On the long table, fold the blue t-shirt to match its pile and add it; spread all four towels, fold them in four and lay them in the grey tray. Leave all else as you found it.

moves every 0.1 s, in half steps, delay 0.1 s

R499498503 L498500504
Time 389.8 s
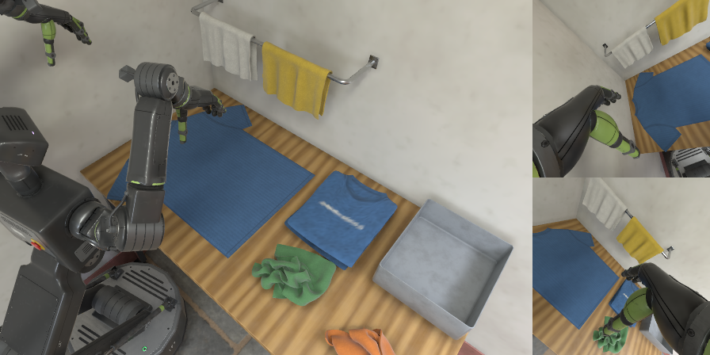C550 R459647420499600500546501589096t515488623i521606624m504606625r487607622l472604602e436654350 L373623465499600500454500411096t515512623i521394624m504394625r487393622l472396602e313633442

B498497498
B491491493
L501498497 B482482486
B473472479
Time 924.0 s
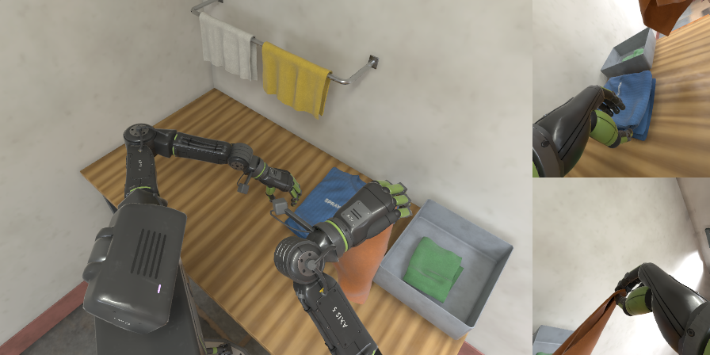C550 R559635351568559543549419532000t516544622i521560625m504559625r488554621l473555609e547677276 L516732422520598494403521514039t515480624i521426625m504426625r488426622l472424609e409683441

L515472464493514483500
L516466463491514479500
L516460463492514477500
L514456467491514475500
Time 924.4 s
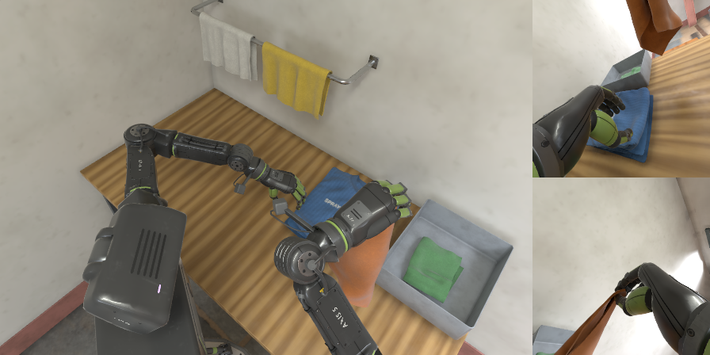C550 R559635351568559543549419532000t516544622i521560625m504559625r488554621l473555609e547677276 L520725414533593486409536523039t515480624i521426625m504426625r488426622l472424609e409684441

L511454473491510472500
L510454482491506472500
L508454487494504473500e490486499
L506454494495502474500e489480498
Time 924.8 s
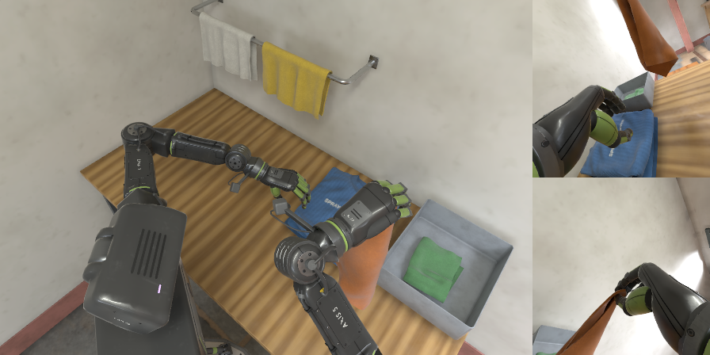C550 R559635351568559543549419532000t516544622i521560625m504559625r488554621l473555609e547677276 L523715410550584478420555525039t515480624i521426625m504426625r488426622l472424609e407681440

L502456499496500476500e485588488
R499498496 L501460502497498481500
L502452503496496476500e482536495
L500446507496496472500
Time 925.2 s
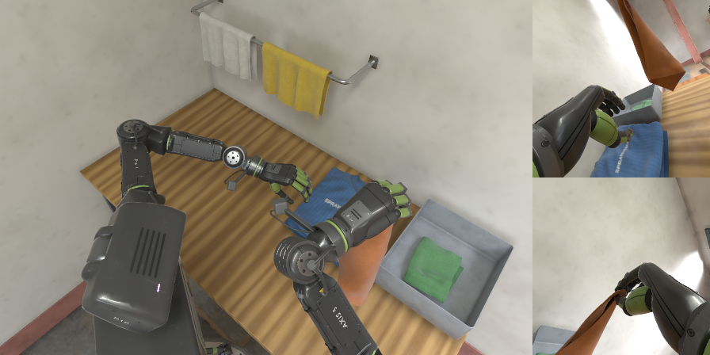C550 R559635351568559543549419532000t516544622i521560625m504559625r488554621l473555609e547677276 L524711410556580478424560525039t515480624i521426625m504426625r488426622l472424609e405679440

L502444506495494470500e478542493
L502446503495496470500e481540493
L503452498494496473500e485534495
L504462495e494602487
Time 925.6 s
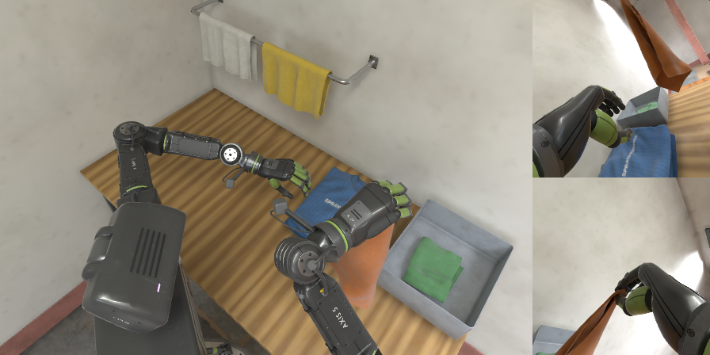C550 R559635351568559543549419532000t516544622i521560625m504559625r488554621l473555609e547677276 L523706413563575480428566523039t515480624i521426625m504426625r488426622l472424609e402681439

Le498596489
Le502584492
Le502576492
hold
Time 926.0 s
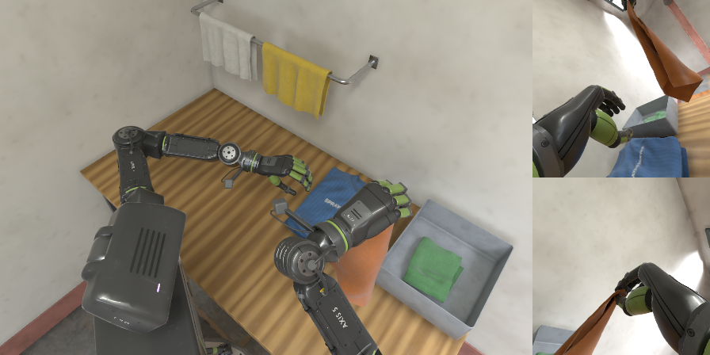C550 R559635351568559543549419532000t516544622i521560625m504559625r488554621l473555609e547677276 L524702412569570479434572521039t515480624i521426625m504426625r488426622l472424609e402684439

hold
hold
hold
hold
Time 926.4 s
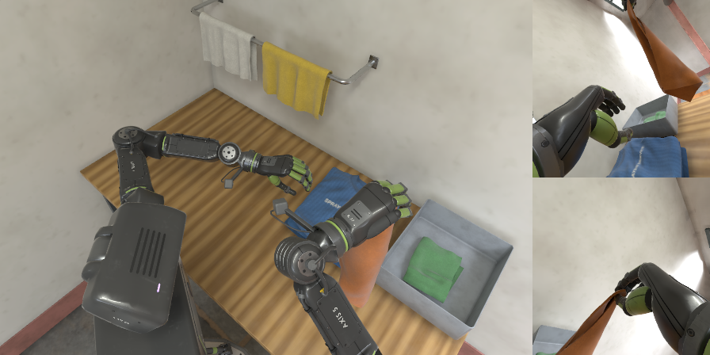C550 R559635351568559543549419532000t516544622i521560625m504559625r488554621l473555609e547677276 L524702412569570479434572521039t515480624i521426625m504426625r488426622l472424609e401684439

B499504505
B495513516
B491524530
B486534544
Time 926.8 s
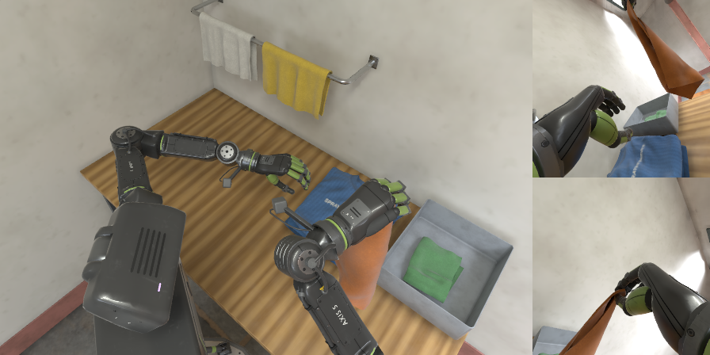C550 R557635356566559546549419533000t516544622i521560625m504559625r488554621l473555609e545677285 L520702417569570481433571519039t515480624i521426625m504426625r488426622l472424609e392684441

B483542554
B480548561
B478552567
B477553569
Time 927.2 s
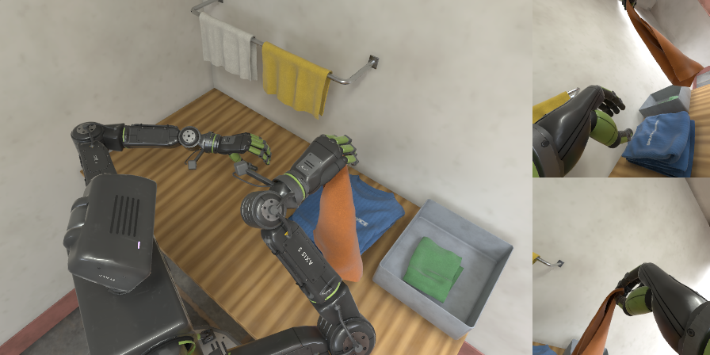C550 R527635396557559558541419543000t517544622i521560625m504559625r488554621l473555609e532677320 L479702448572570494431572506039t515480624i521426625m504426625r488426622l472424609e353684445

B478552568
B479549564
B481543557
B485536547
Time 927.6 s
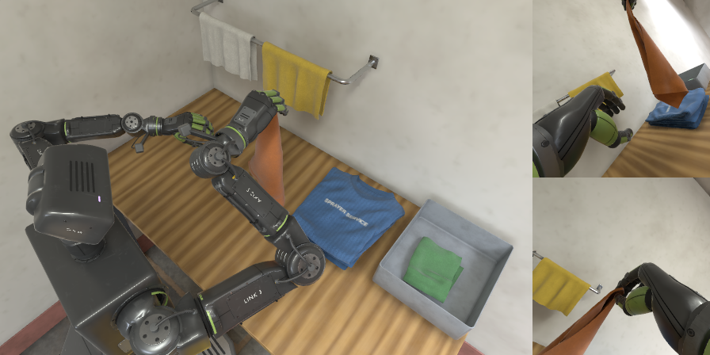C550 R492635427545559567532419550000t517544622i521560625m504558625r488554621l473555609e512677353 L435703469572569508431572492039t515480624i521426625m504426625r488426622l472424609e313684442

B489528536
B493518522
L507496496 B497508510
hold
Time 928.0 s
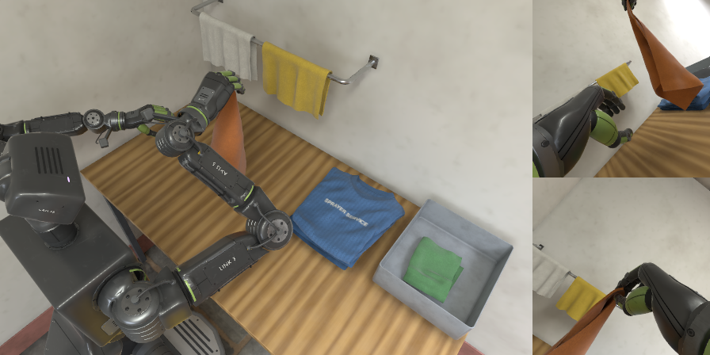C550 R477635437540559570528419552000t517544622i521560625m504558625r488554621l473555609e503678364 L417702474571569514432572487039t515480624i521426625m504426625r488426622l472424609e297683440

hold
hold
hold
hold
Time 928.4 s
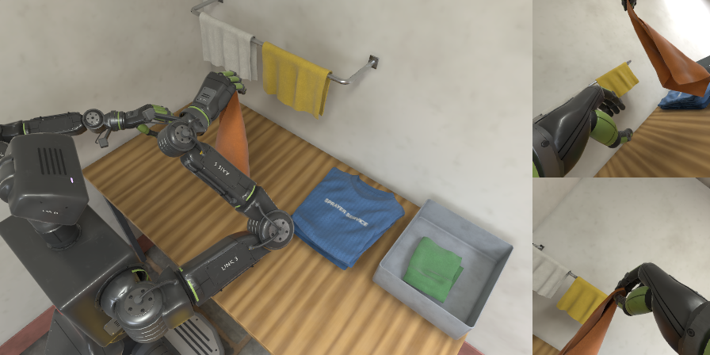C550 R478635437539559571528419552000t517544622i521560625m504558625r488554621l473555609e502677365 L418702474570570514431572487039t515480624i521426625m504426625r488426622l472424609e297684439

hold
hold
hold
hold
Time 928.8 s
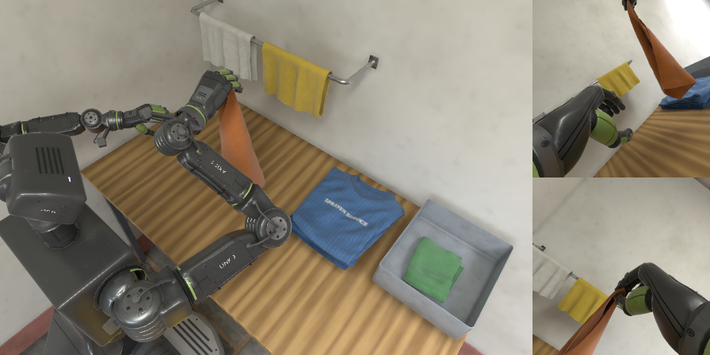C550 R477635437539559570528419552000t517544622i521560625m504558625r488554621l473555609e502677365 L418702474571570514432572487039t515480624i521426625m504426625r488426622l472424609e297684439

hold
hold
hold
hold
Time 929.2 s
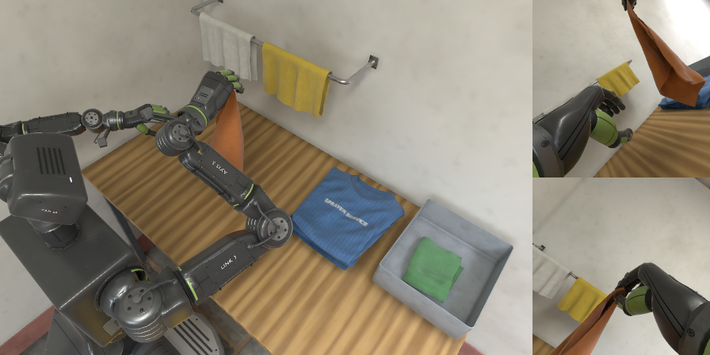C550 R477635437539559570528419552000t517544622i521560625m504558625r488554621l473555609e502677365 L418702474571570514432572487039t515480624i521426625m504426625r488426622l472424609e297684439

hold
hold
hold
hold
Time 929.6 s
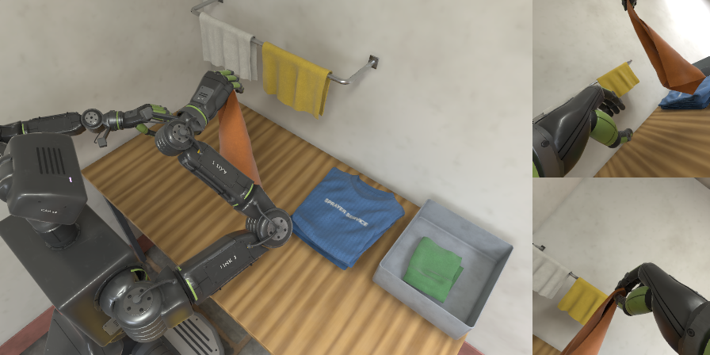C550 R478635437539559570528419552000t517544622i521560625m504558625r488554621l473555609e502677365 L418702474571570514432572487039t515480624i521426625m504426625r488426622l472424609e297684439

hold
hold
hold
hold
